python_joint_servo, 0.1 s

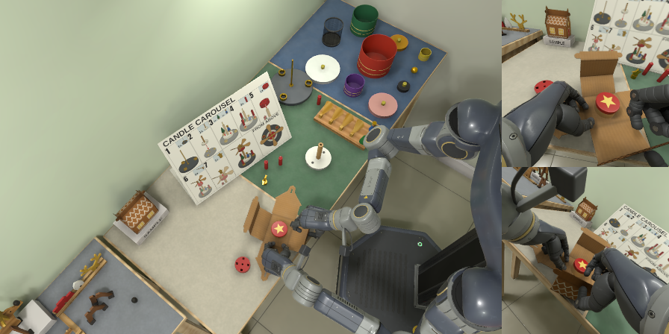R joints 23 36 -94 105 -16 -88 85, 448 11 61, 29 10 -95, 95 -14 27, 14, tips 17 21 106, 19 58 108, 6 43 74, -10 41 66, -21 39 60. L joints 54 25 -75 87 50 -46 22, 518 55 15, -3 -65 -76, -100 5 0, 10, tips 15 -29 124, 15 -64 125, 6 -44 74, -10 -40 66, -21 -39 59. Torso joints 497. Base. Camera 469 409 1363, 13 -41 -90, -98 -18 -5
right.servo_j([0.409, 0.620, -1.642, 1.839, -0.281, -1.528, 1.487])
right.gripper.move(0.014)
right.move_thumb(0.017, 0.021, 0.106)
right.move_index(0.019, 0.058, 0.108)
right.move_middle(0.006, 0.043, 0.074)
right.move_ring(-0.010, 0.041, 0.066)
right.move_little(-0.021, 0.039, 0.060)
left.servo_j([0.945, 0.433, -1.303, 1.519, 0.866, -0.806, 0.384])
left.gripper.move(0.010)
left.move_thumb(0.015, -0.029, 0.124)
left.move_index(0.015, -0.064, 0.125)
left.move_middle(0.006, -0.044, 0.074)
left.move_ring(-0.010, -0.040, 0.066)
left.move_little(-0.021, -0.039, 0.059)
torso.move(0.497)
base.move(0.000, 0.000, 0.000)

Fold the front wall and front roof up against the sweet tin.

right.servo_j([0.384, 0.623, -1.538, 1.827, -0.123, -1.541, 1.419])
right.gripper.move(0.012)
right.move_index(0.019, 0.053, 0.108)
right.move_middle(0.006, 0.044, 0.075)
right.move_ring(-0.010, 0.041, 0.065)
left.servo_j([0.945, 0.427, -1.308, 1.507, 0.861, -0.798, 0.373])
left.gripper.move(0.013)
left.move_thumb(0.007, -0.027, 0.124)
